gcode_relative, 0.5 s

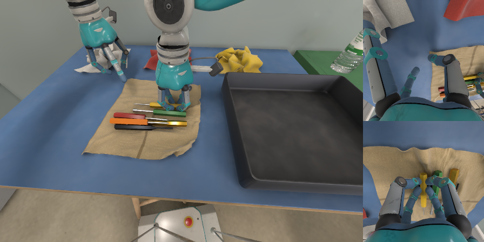R 414 -35 15, -1 0 -100, -53 85 0, 15, tips 0 -14 122, 14 0 122, 0 14 122, -14 0 122. L 565 130 46, -1 -9 -100, 42 -90 8, 28, tips 0 21 123, 96 0 109, 0 -21 123, -96 0 109. Base. Head -9 52. Camera 151 -11 278, 61 -9 -79, -15 -99 0

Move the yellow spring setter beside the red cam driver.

T1 G91 G1 X-6.2 Y-0.1 Z-1.0 A0.0 B-0.1 C-2.2 S0.0
T1 M100 (thumb) 0.0 0.9 0.0
T1 M100 (index) -1.0 0.0 -1.0
T1 M100 (middle) 0.0 -2.0 -1.0
T1 M100 (ring) 2.0 0.0 -1.0
T2 G91 G1 X0.0 Y0.0 Z0.0 A0.0 B0.0 C0.0 S28.0
